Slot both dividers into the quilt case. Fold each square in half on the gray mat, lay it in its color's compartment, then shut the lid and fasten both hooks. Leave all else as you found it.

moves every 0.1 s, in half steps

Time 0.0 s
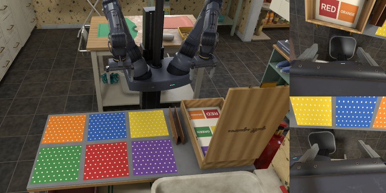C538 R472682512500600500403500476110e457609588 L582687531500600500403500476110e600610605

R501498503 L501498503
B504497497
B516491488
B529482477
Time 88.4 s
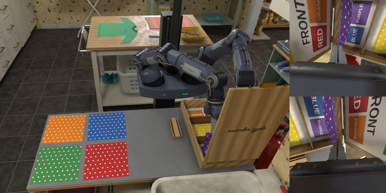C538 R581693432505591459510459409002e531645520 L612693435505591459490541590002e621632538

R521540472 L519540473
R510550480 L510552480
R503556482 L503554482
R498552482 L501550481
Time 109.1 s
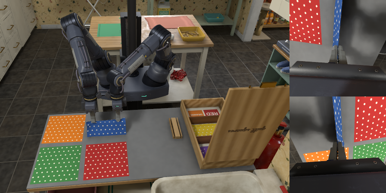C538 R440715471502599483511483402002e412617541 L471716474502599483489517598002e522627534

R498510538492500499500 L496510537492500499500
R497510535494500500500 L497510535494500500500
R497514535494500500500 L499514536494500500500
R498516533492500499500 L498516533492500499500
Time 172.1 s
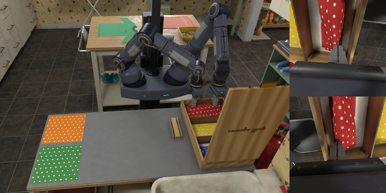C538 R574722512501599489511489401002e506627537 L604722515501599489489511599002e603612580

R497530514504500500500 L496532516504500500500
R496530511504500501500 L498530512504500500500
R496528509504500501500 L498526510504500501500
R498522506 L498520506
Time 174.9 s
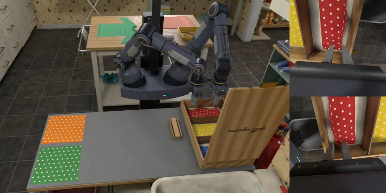C538 R573715511500600495511495401020e504626536 L603715514501600495489505599027e603611581

R459440484508500501500 L459440484508500501500
R441458475508500501506 L439458475508500501504
R427478472 L427478472
R420492474502500501503 L420492474502500501503
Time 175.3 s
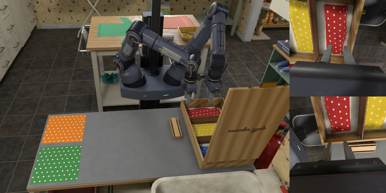C538 R560708506500600499511499401034e494623535 L591708509500600500489501599034e601611578

R416498479 L419498477
R417500477500500500503 L417498477500500500503
R419500476 L419500477
R419500476502500501503 L419500477500500500503
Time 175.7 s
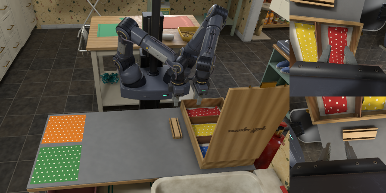C538 R543708500500600500511500401040e481619535 L574708504501600500489500599040e598612570

R419500477 L419500476
R417500477 L417500477499500502503
R417500477 L417500477
R421498478500500500505 L421500478
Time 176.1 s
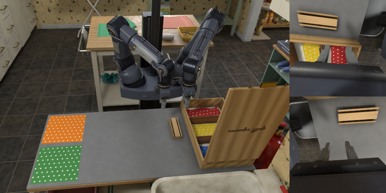C538 R526708495500600500511500401045e470617537 L557708498500600500489500599043e593614560

R427498478 L427500478
R432500481 L432500481500500500503
R450500485 L450500485
R465500491 L467500492
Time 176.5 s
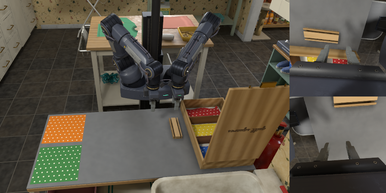C538 R513708491501600501511500401045e462616540 L544708494500600500489500599046e586616552

R484498498 L484498498
hold
hold
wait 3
R502500501 L502500501
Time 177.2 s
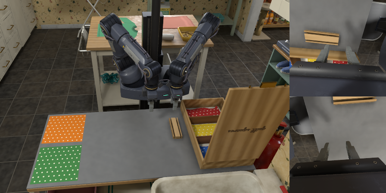C538 R512708491500600500511500401045e461616540 L543708494500600500489500599046e585616551

L504500501
R502498501
hold
R501498503
hold
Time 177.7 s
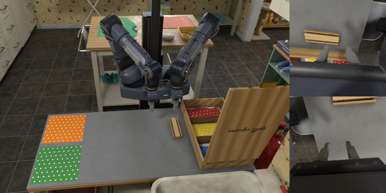C538 R512708490500600501511500401045e461616540 L543708494500600500489500599046e585616552

B500498500
B500491500
B500481500
B500471500
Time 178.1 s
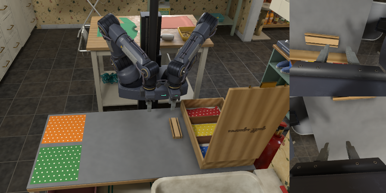C538 R508708490500600500511500401045e457616539 L538708494500600500489500599046e581616551

R495500502498500499500 B500461501
B500453501
R497498501 L497498501 B500446500
B500440500
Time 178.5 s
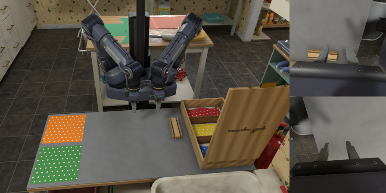C538 R487708488500600500511500401045e438616538 L517708491500600500489500599046e562616549

B501435501
B501431501
B500430501
B500429501
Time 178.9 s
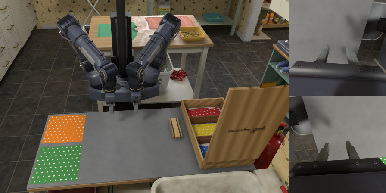C538 R462708485500600500512500401045e410616534 L492708488500600500488500599046e534616546

B500433500
B500435500
B500439501
B500445501
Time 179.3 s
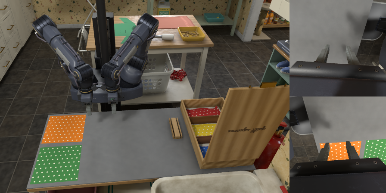C538 R431708481500600500512500401045e383616531 L462708485500600500488500599046e506616543

B500453500
B500461500
B500470500
B500481500
